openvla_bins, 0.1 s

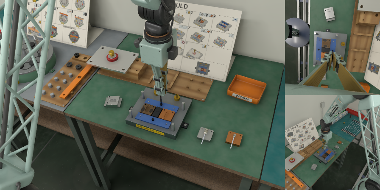R 72 -22 1084, 9 69 71, 47 -66 58, 3. Base. Camera 1672, -9 -69 -72

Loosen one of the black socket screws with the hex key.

128 128 128 125 107 106 0 128 128 128
